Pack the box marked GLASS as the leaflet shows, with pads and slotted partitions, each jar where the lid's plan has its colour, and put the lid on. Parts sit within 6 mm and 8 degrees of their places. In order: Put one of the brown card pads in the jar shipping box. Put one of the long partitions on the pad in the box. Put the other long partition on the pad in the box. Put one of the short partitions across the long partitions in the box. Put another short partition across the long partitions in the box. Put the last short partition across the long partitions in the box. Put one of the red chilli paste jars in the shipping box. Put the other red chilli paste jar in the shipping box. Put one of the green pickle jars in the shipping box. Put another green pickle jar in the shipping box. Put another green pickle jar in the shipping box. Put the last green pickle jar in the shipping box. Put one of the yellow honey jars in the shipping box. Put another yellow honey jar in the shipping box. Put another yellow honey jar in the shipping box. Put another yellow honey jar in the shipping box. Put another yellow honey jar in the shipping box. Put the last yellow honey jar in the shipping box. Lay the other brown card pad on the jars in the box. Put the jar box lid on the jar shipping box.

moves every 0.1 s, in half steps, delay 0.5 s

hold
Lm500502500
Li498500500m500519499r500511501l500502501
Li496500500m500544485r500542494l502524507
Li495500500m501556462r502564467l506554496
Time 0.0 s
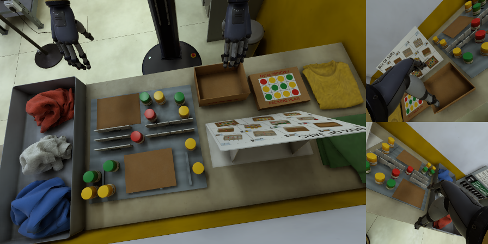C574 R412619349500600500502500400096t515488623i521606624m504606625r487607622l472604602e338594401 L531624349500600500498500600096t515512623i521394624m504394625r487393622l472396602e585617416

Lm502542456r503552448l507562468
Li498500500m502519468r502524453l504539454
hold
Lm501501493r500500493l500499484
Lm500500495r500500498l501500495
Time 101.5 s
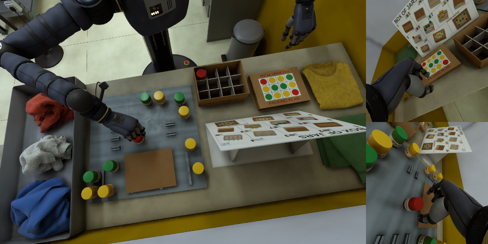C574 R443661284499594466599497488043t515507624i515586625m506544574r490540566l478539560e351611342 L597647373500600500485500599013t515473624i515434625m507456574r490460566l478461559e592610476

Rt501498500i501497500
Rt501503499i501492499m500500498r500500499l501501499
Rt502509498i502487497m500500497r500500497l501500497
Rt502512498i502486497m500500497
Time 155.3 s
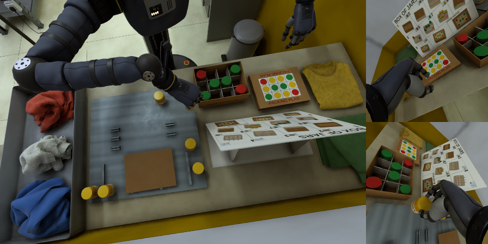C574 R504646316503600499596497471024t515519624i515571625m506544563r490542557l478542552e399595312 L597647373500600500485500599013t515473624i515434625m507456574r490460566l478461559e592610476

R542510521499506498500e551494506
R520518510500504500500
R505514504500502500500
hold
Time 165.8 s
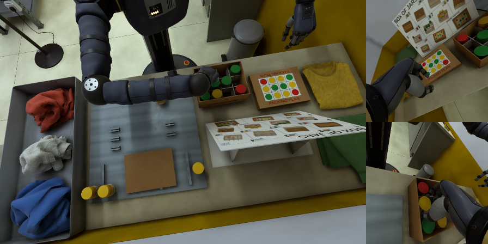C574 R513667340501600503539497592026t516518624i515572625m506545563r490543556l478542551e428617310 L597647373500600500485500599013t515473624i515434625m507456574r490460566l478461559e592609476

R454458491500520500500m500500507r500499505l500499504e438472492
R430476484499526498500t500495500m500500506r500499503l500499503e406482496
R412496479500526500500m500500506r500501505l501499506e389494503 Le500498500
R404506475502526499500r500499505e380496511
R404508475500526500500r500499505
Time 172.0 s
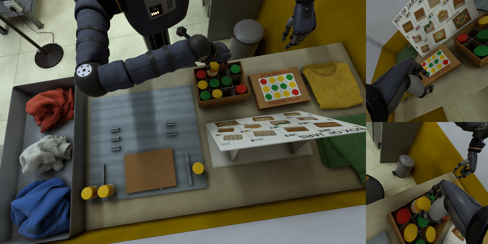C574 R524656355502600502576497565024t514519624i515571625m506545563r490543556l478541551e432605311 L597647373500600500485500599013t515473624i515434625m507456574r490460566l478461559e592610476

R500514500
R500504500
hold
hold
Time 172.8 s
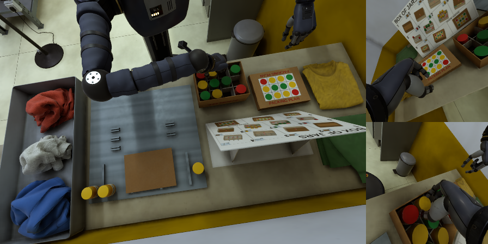C574 R524666355502600502576497565024t514519624i515571625m506545563r490543556l478541551e432610311 L597647373500600500485500599013t515473624i515434625m507456574r490460566l478461559e592611476

R500498500t500497500i500503500
R498480501t500497500i500504500
R498460497500502500500t500493500i500509500m500499503r500499502l500499501
R487456475500508500500t500491500i500512500m500499507r500498504l501497503
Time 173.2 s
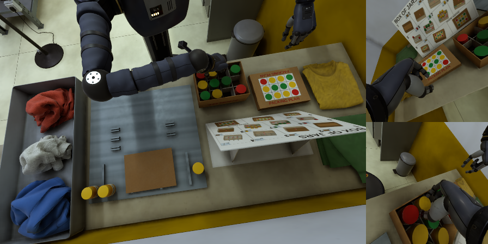C574 R525667355502600502576497565026t515518624i515572625m506545563r490543556l478541551e433611311 L597647373500600500485500599013t515473624i515434625m507456574r490460566l478461559e592611476

R477462450500516500500m500499509r500499503l500498505
R465478427500520500500r500499506e438486492
R459492411500522500500m500500505l500500502e432494494
R456500404501522502500r500499505l501500502e434500498
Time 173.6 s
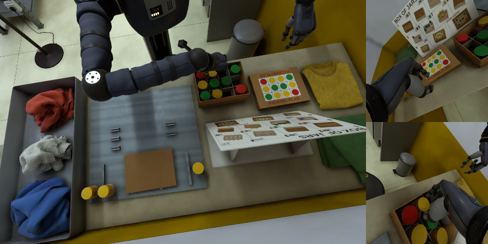C574 R524663355502600502576497565031t515514624i515577625m506544563r490543557l478541551e432609311 L597647373500600500485500599013t515473624i515434625m507456574r490460566l478461559e592611476

R456502404501522502500r500500502e434504500
R459500404500520500500r500500502l500500502e438504502
R457500405500520500500l500500502e449504504
R456500404500522500500
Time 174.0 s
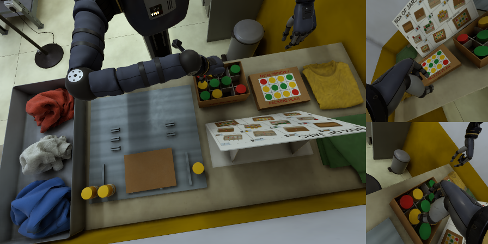C574 R518657340503600501584497553043t514507624i515586625m506543572r490541563l478539556e420606309 L597647373500600500485500599013t515473624i515434625m507456574r490460566l478461559e592610476

R456500404498522501500l500500502
R457500405498520501500
R460500406500520500500
R466500401500522500500e485500503
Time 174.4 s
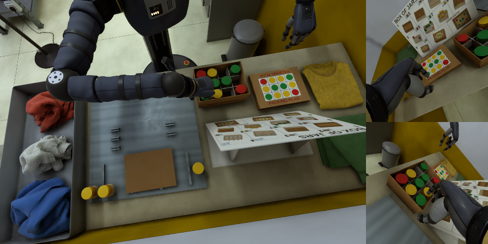C574 R508658319503600502592497539043t515507624i515586625m506543574r490540566l478539558e407607310 L597647373500600500485500599013t515473624i515434625m507456574r490460566l478461559e592610476

R475502400498524501500e500494500
R489504398498524501500e515500497
R504506399500522500500e535508494
R521506399500522500500e556508492
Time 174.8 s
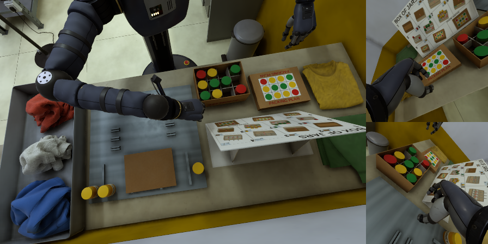C574 R499657298503600501597497524043t515507624i515586625m506543574r490540566l478539560e399609311 L597647373500600500485500599013t515473624i515434625m507456574r490460566l478461559e592611476

R532508404498522501500e573506492
R538508412497520500500e581504494
R539508423497518500500
R531504444498514501500
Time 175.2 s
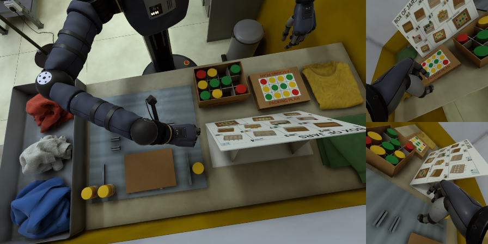C574 R496658276503600501600497507043t515507624i515586625m506543574r490540566l478539560e402609310 L597647373500600500485500599013t515473624i515434625m507456574r490460566l478461559e592610476

R522502462498510501500
R512502482
hold
hold
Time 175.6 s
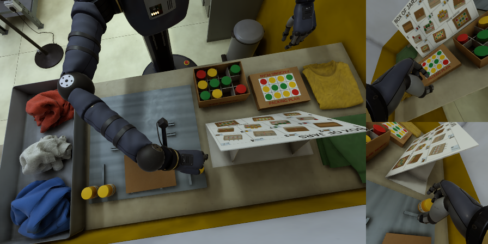C574 R503660257503600501600497492043t515507624i515586625m506543574r490540566l478539560e420611309 L597647373500600500485500599013t515473624i515434625m507456574r490460566l478461559e592610476

hold
hold
R500514497t500504500i500495500
R500526497499500498500t500512500i500487500
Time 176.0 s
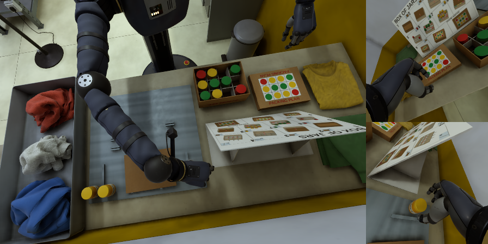C574 R506661252503600500599497487043t515507624i515586625m506543574r490540566l478539560e427611310 L597647373500600500485500599013t515473624i515434625m507456574r490460566l478461559e592610476

R500530500i500487500
R500526500t500511500i500488500
R500514500t500509500i500495500
Rt500497500i500499500
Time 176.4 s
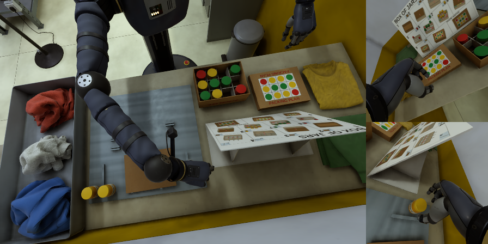C574 R506662251503600500599497487042t515507624i515585625m506543574r490540566l478539560e427612310 L597647373500600500485500599013t515473624i515434625m507456574r490460566l478461559e592610476

R500502500t501502499i501494499m500500499r500500499l501500499
Rt502508499i502489498m500500497r500500497l501500497
Rt502512498i502486497
Rt501512498m500500497r500500497l501500497
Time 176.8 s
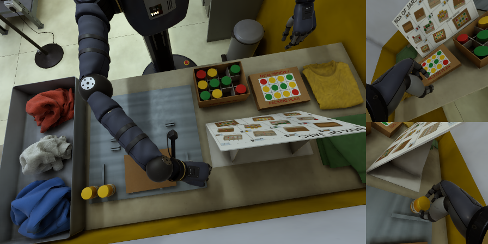C574 R506667251503600499599497487024t514519625i515573625m506543574r490540566l478539560e427615310 L597647373500600500485500599013t515473624i515434625m507456574r490460566l478461559e592610476

Rt501514498i501485497m500500497r500500497l501501497
Rm500500497
R500496500500502500500m500500497r500500497l500500498
R498478501m500500497r500500497l500500498
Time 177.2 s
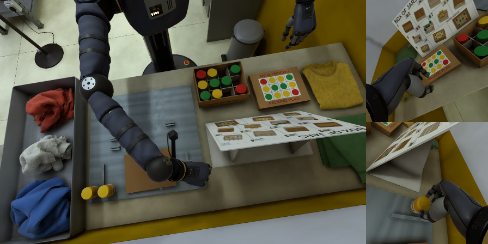C574 R506667251503600499599497487024t515519624i516571625m507543571r490540563l479539557e428615310 L597647373500600500485500599013t515473624i515434625m507456574r490460566l478461559e592610476

R500454500500502500500
R500424500500504500500t501515497m500500497r500501497l500501498
R498406504500506500500e490446500
R490408520500508500500e462444498 Le498500501
R480422541500508500500m500501498r499501499l500501499e434452500
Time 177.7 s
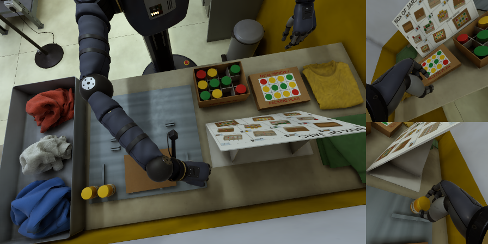C574 R506666251503600499599497487024t515518624i515570625m507544567r490540560l479540554e427614310 L597647373500600500485500599013t515473624i515434625m507456574r490460566l478461559e592610476

R466454566500506500500e409462503
R457486585500506500500
R462498598502508499500m500501500r500502499
R477500605502508499500
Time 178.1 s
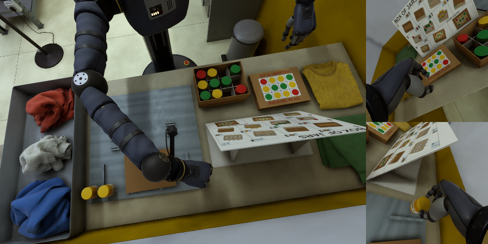C574 R506650252503600499598497483024t515519624i515570625m507544564r491541557l479540552e423604310 L597647373500600500485500599013t515473624i515434625m507456574r490460566l478461559e592611476

R502500606503506500500
R527500604503506500500e492474506
R553500595500508500500e524468500
R570498585500508500500e551470496
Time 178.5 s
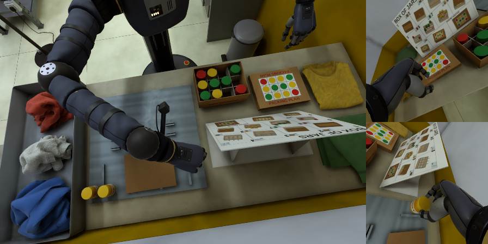C574 R498642267503600498597497478024t515519624i515571625m507545563r490542556l478541551e402598311 L597647373500600500485500599013t515473624i515434625m507456574r490460566l478461559e592611476

R577498578503506500500e570474495
R579498576503506500500e576474497
R577500578500506500500e580474502
R577500578500506500500e582478505
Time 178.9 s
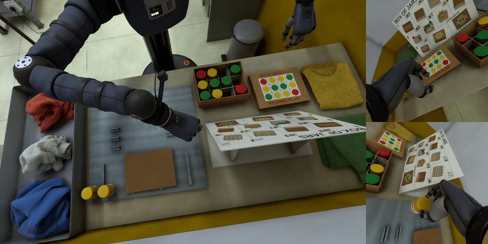C574 R502642292504600498596496471024t515519624i515571625m507545563r490543556l478541551e399593313 L597647373500600500485500599013t515473624i515434625m507456574r490460566l478461559e592610476

R577498578500508500500e589478511
R579498576499508498500e589482515
R573504571499506498500e584488519
R561510562500506500500e576494520
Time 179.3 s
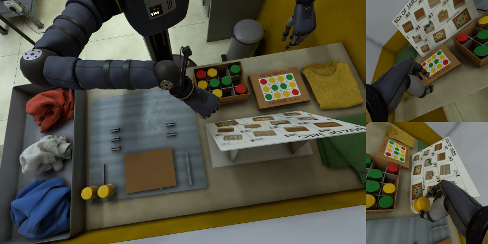C574 R517642307503600499594497467024t515519624i515571625m507545563r490543556l478541551e415587312 L597647373500600500485500599013t515473624i515434625m507456574r490460566l478461559e592610476

R541520540t500514497e551504513
R518530519e525510504
R502522503e506510498
R498506501
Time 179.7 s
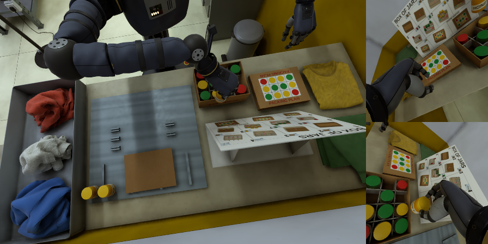C574 R534642323503600498593497462024t515519624i515571625m507545563r490543556l478541551e434584315 L597647373500600500485500599013t515473624i515434625m507456574r490460566l478461559e592610476

hold
hold
hold
hold
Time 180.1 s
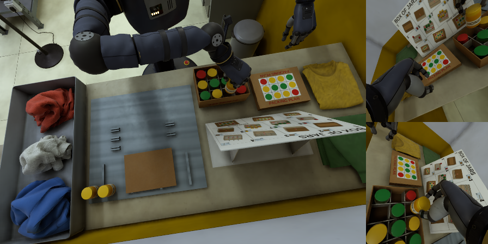C574 R542648331503600498592497460024t514519624i515570625m507545563r490543556l478541551e442585317 L597647373500600500485500599013t515473624i515434625m507456574r490460566l478461559e592610476

hold
R500516500
R502536499502500499500
R502552499
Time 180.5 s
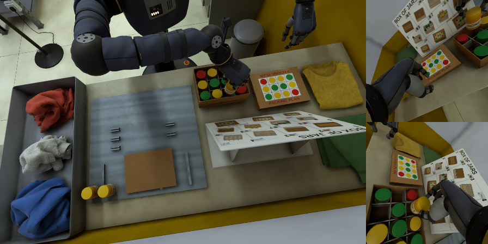C574 R542648331503600498592497460024t514519624i515570625m507545563r490543556l478541551e442585317 L597647373500600500485500599013t515473624i515434625m507456574r490460566l478461559e592610476

R500556497
R498550501e512520499
R498540501e510514500
R500530500e506518498
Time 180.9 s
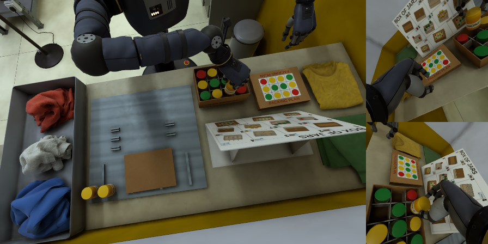C574 R542650331503600499592497460024t514519624i515570625m507545563r490543556l478541551e442588316 L597647373500600500485500599013t515473624i515434625m507456574r490460566l478461559e592610476

R500526500
R498516501
hold
hold
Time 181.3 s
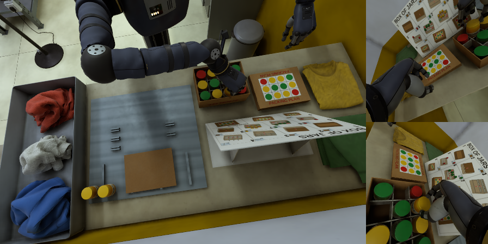C574 R542662330503600499592497460024t514519624i515570625m507545563r490543556l478541551e444593316 L597647373500600500485500599013t515473624i515434625m507456574r490460566l478461559e592610476

hold
hold
R500502500t500511499i502489498
R500504500t500504500i501496500
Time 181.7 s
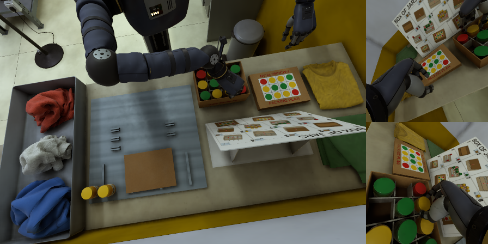C574 R542666330503600499592497460024t514519624i515570625m507545563r490543556l478541551e444595315 L597647373500600500485500599013t515473624i515434625m507456574r490460566l478461559e592610476

Rt500499500i500501500
R500496500t500498500i499502500
R500478500t500497500i499503500
R495460496t500496500i500504500
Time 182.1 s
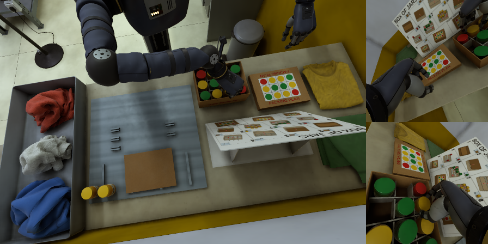C574 R542666331503600499592497460025t514518624i515571625m507545563r490543556l478541551e444596315 L597647373500600500485500599013t515473624i515434625m507456574r490460566l478461559e592610476

R474456481500502500500t501489500i501513500m500499505r500498504l500500503
R452464463500504500500t501492500i501513500m500498507r500499503l500499503e446474489
R431480448500504500500m500498507r500498507l501498506e426482486
R418494440500504500500m500500506r500499504e414492485
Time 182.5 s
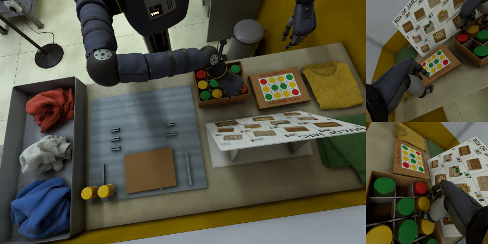C574 R542665331503600499592497460028t514516624i514573626m507545563r490543556l478541551e444595315 L597647373500600500485500599013t515473624i515434625m507456574r490460566l478461559e592610476

R413500437500504500500m500500505r500500504l500500503
R415502435501506502500r500500502l500500502
R415502435r500500502l500500502
R415502435500504500500e412504504
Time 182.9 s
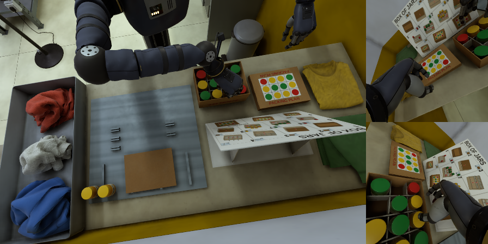C574 R533658323504600499591496458043t514507624i515586626m507543569r490542560l478540554e433590313 L597647373500600500485500599013t515473624i515434625m507456574r490460566l478461559e592610476

R416502434498504501500r500500502e415502509
R416502434500504500500r500499501e420508512
R415502433501506502500r500499501e423512516
R417502431e430512518
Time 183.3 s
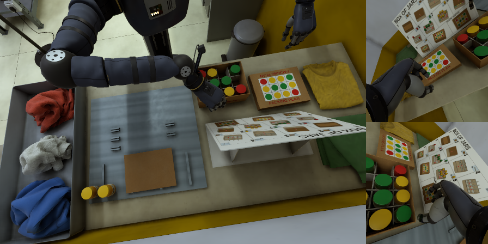C574 R514658310503600499589497455043t515507624i515587626m507543574r490541564l479539558e412591311 L597647373500600500485500599013t515473624i515434625m507456574r490460566l478461559e592610476

R416504434500504500500e433514520
R416502434500506500500e439516521
R418502433e446516521
R418504433498504501500e449518522
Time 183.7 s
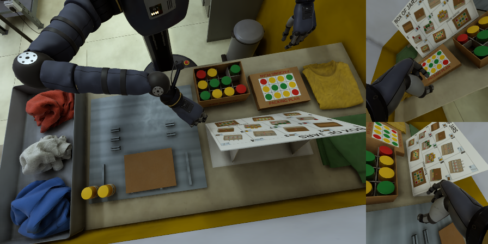C574 R498658297504600499588496452043t515507624i515587626m507543574r490541566l479539559e394593314 L597647373500600500485500599013t515473624i515434625m507456574r490460566l478461559e592610476

R416504434498504501500e458514520
R415502433500506500500
R415502433
R416504434501504502500
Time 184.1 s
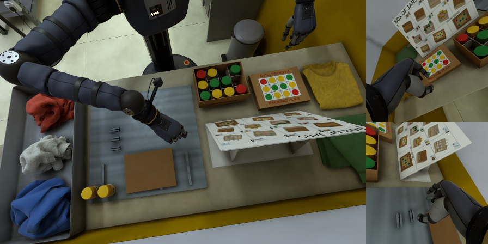C574 R477659281503600499586497449043t515507624i515587626m507543574r490540566l479539559e380596319 L597647373500600500485500599013t515473624i515434625m507456574r490460566l478461559e592610476

R418502433500504500500
R418502433500504500500
R416504434498506501500e492506506
R416504434498506501500
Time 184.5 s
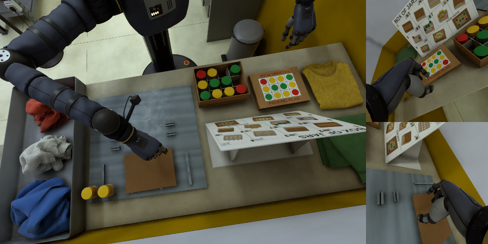C574 R461659268503600499584496446043t515507624i515587626m507543574r490540566l479539559e371600323 L597647373500600500485500599013t515473624i515434625m507456574r490460566l478461559e592610476

R418500433
R419502435500504500500
R424504438
R431504444500504503500
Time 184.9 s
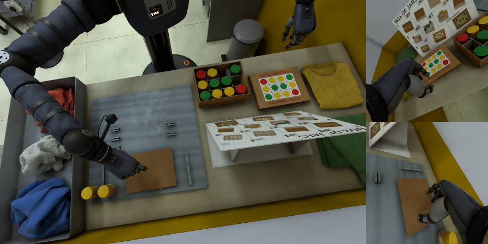C574 R443660253503600499583497444043t515507624i515587626m507543574r490540566l479539559e368603325 L597647373500600500485500599013t515473624i515434625m507456574r490460566l478461559e592610476

R448502458500504503500e524504485
R466500473e519500489
R484500487e511498492
hold
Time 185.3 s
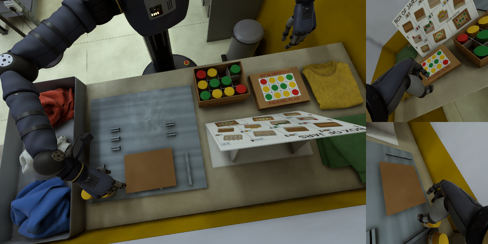C574 R425661239503600499581496441043t515507624i515587626m507543574r490540566l479539559e371606323 L597647373500600500485500599013t515473624i515434625m507456574r490460566l478461559e592611476

R500500500
hold
hold
R502512499t500508500i500493500
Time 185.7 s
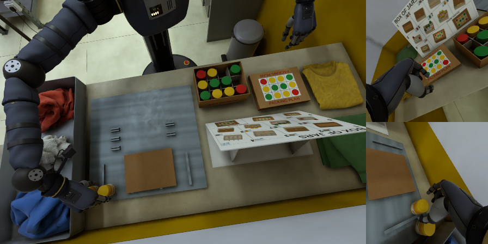C574 R415661231503600499579497439043t515507624i515587626m507543574r490540566l479539559e375607320 L597647373500600500485500599013t515473624i515434625m507456574r490460566l478461559e592610476

R500524497t500511500i500490500
R500528497t501511500i500490500
R502524499499502498500t500510500i500488500
Rt500508500i500494500
R500504500t500497500i500494500
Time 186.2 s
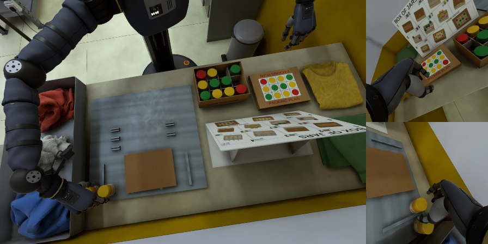C574 R415662231502600498579497439042t515508624i515586626m507543574r490540566l479539559e375607320 L597647373500600500485500599013t515473624i515434625m507456574r490460566l478461559e592610476

Rt501501499i501494498
Rt501507498i501489497m500500497r500500497l500500498
Rt501515497i501487497
Rm500500497r500500497l501500497
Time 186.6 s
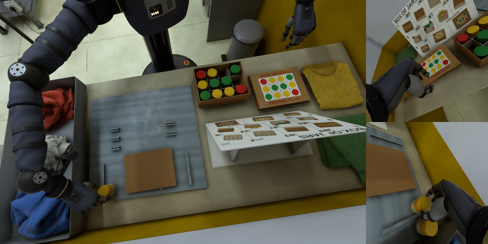C574 R415667230503600498579496439025t515519625i515574626m507543574r490540566l479539559e376609320 L597647373500600500485500599013t515473624i515434625m507456574r490460566l478461559e592610476

Rt501515498i501487498m500500497r500500497
Ri502486497m500500497r500500497l501501498
R500496500m500500497r500500497l501501498
R500478500500498500500m500500497r500500497l500500498
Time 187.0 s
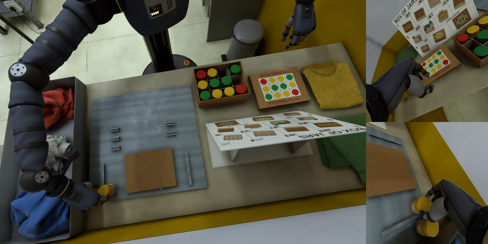C574 R415667230503600498579496439024t515518624i515571625m507543572r490540564l478539558e376609320 L597647373500600500485500599013t515473624i515434625m507456574r490460566l478461559e592610476

R501454502m500500497l500500498
R509428509500498500500m500500497r500501497l500500498
R519414520500496500500
R538420539500496500500m500501498l500501498e476462517
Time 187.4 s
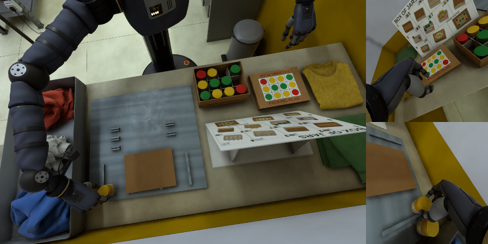C574 R415667230503600498579496439023t515519624i515571625m507543568r490540560l479540555e376609320 L597647373500600500485500599013t515473624i515434625m507456574r490460566l478461559e592610476

R552438556500496500500e467466526
R566462568500494500500m500501498r499501499
R572484574
R574496577502496499500
